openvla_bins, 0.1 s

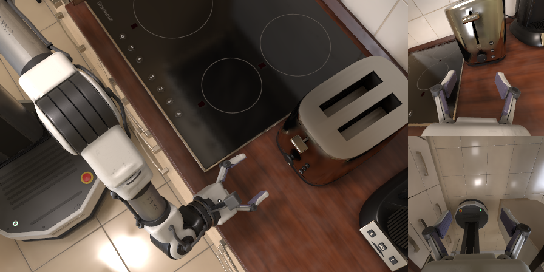R -381 443 797, 0 31 95, -82 54 -18, 96. L 102 85 927, 73 -47 49, 52 85 4, 80. Camera 993, 0 -31 -95

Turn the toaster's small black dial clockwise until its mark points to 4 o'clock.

128 128 128 128 128 128 255 128 128 128 128 128 128 212
